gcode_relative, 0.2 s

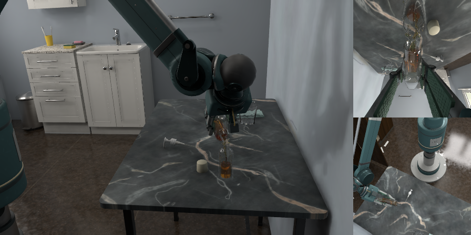R 649 -581 132, 38 60 -71, -85 53 0, 40. Camera 8 -1247 518, 54 76 -36, 80 -60 -5

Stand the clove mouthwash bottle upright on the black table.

G91 G1 X-0.1 Y-0.4 Z-3.3 A-1.5 B0.9 C0.0 S28.8
